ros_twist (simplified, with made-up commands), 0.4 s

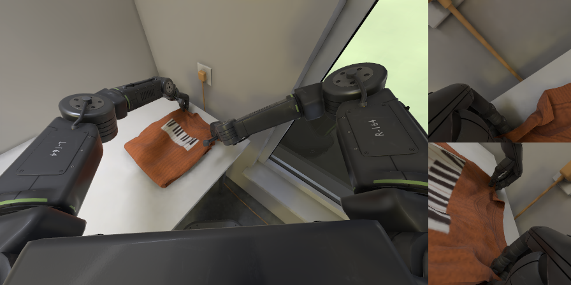R 506 -26 801, 8 2 -100, 96 25 8, 2, tips 12 30 105, 19 43 106, 3 46 105, -11 43 102, -25 44 93. L 695 120 800, -7 4 -100, -84 54 8, 1, tips 11 -31 105, 18 -44 105, 3 -45 106, -11 -44 103, -24 -46 93. Base. Head -3 56. Camera 126 -3 1326, 55 -3 -83, -5 -100 0

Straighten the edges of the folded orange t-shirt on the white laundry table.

right_twist: {linear: {x: 0.011, y: 0.004, z: 0.004}, angular: {x: 0.00, y: -0.02, z: 0.00}}
right_gripper: {position: 0.028}
right_thumb: {thumb_x: -0.002, thumb_y: -0.023, thumb_z: 0.002}
right_index: {index_x: -0.004, index_y: 0.028, index_z: -0.002}
right_middle: {middle_x: -0.001, middle_y: 0.019, middle_z: 0.001}
right_ring: {ring_x: 0.004, ring_y: 0.025, ring_z: -0.003}
right_little: {little_x: 0.003, little_y: 0.018, little_z: -0.003}
left_twist: {linear: {x: 0.013, y: -0.010, z: -0.001}, angular: {x: -0.02, y: -0.03, z: 0.00}}
left_gripper: {position: 0.032}
left_thumb: {thumb_x: 0.001, thumb_y: 0.029, thumb_z: 0.003}
left_index: {index_x: 0.001, index_y: -0.024, index_z: -0.003}
left_middle: {middle_x: 0.003, middle_y: -0.018, middle_z: -0.001}
left_ring: {ring_x: 0.002, ring_y: -0.019, ring_z: -0.003}
left_little: {little_x: 0.004, little_y: -0.016, little_z: -0.004}
cmd_vel: {linear: {x: 0.000, y: 0.000}, angular: {z: 0.000}}
head: {pan: 0.00, tilt: 0.00}
